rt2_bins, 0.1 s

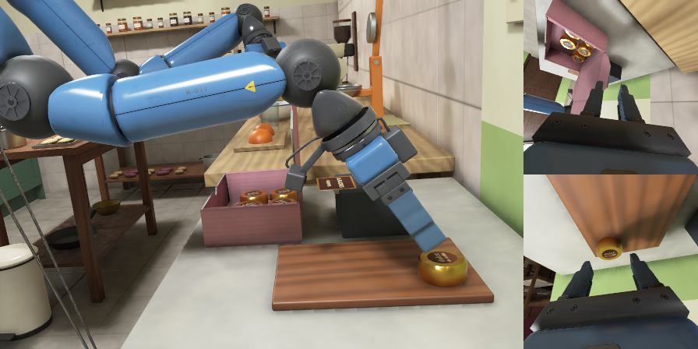R 727 -306 80, 54 -8 -84, 14 99 0, 67. L 627 194 213, 26 -66 -71, 93 37 0, 29. Base. Camera 527 -826 293, 3 97 -25, 99 -6 -9

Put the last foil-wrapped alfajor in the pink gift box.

0 130 128 125 128 128 128 73 128 128 128 128 128 128 177 128 128 128
